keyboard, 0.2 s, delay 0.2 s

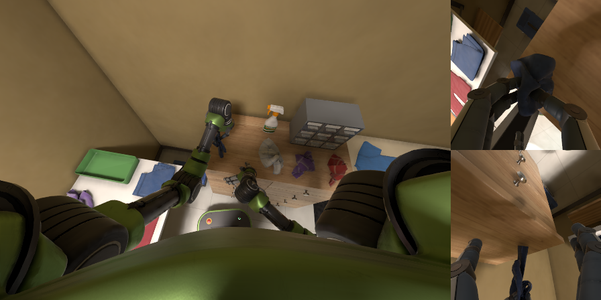R 62 776 264, -33 85 42, -75 3 -66, 126, tips 0 -75 145, 12 74 146, -12 74 147. L -44 707 429, -37 92 -15, 86 40 33, 7, tips 0 12 144, 12 -13 147, -12 -11 148. Base. Camera 1015, 0 89 46, 100 0 0

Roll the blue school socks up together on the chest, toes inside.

L> d2 f1 w21 k1 j1 x7
